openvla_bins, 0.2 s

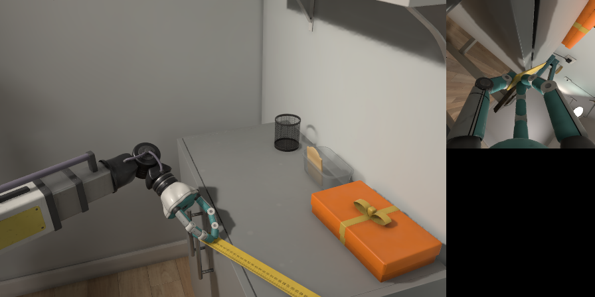R -31 203 920, 66 70 -27, 34 -60 -72, 6, tips 0 -16 148, 7 5 148, -7 5 148. Camera 1430, -3 -87 -48

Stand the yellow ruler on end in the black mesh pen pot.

128 127 128 128 128 128 0 128 135 124 119 123 121 136 124 122
